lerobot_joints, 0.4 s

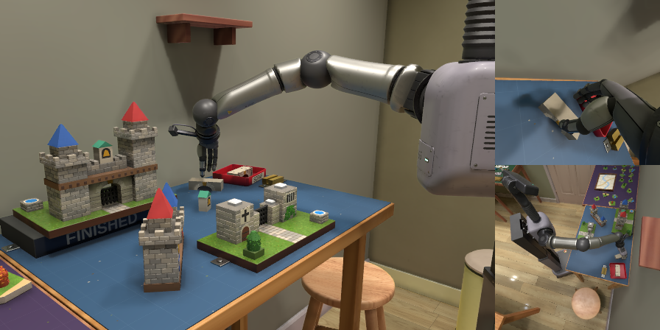R joints 108 36 38 60 87 70 -68, 607 -386 55, 7 0 -100, 6 -100 0, 46, tips 13 10 105, 17 69 105, 3 69 105, -10 70 102. Torso joints 809. Base. Camera 344 741 352, 12 -96 -24, -99 -12 0
{"j1.pos": 108.4, "j2.pos": 35.6, "j3.pos": 37.9, "j4.pos": 59.6, "j5.pos": 86.7, "j6.pos": 70.4, "j7.pos": -67.6, "grip.pos": 58, "thumb_x.pos": 12.7, "thumb_y.pos": 9.8, "thumb_z.pos": 104.6, "index_x.pos": 17.4, "index_y.pos": 68.8, "index_z.pos": 105.5, "middle_x.pos": 3.5, "middle_y.pos": 68.9, "middle_z.pos": 105.1, "ring_x.pos": -10.3, "ring_y.pos": 69.6, "ring_z.pos": 102.5, "t1.pos": 809.3, "forward.pos": 0.0, "left.pos": 0.0, "turn_left.pos": 0.0}

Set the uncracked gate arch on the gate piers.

{"j1.pos": 107.4, "j2.pos": 34.5, "j3.pos": 38.4, "j4.pos": 57.7, "j5.pos": 87.7, "j6.pos": 71.3, "j7.pos": -67.2, "grip.pos": 58, "thumb_x.pos": 12.7, "thumb_y.pos": 9.6, "thumb_z.pos": 104.6, "index_x.pos": 17.4, "index_y.pos": 69.0, "index_z.pos": 105.5, "middle_x.pos": 3.5, "middle_y.pos": 69.1, "middle_z.pos": 105.1, "ring_x.pos": -10.3, "ring_y.pos": 69.8, "ring_z.pos": 102.5, "t1.pos": 809.3, "forward.pos": -0.2, "left.pos": 0.0, "turn_left.pos": 0.0}
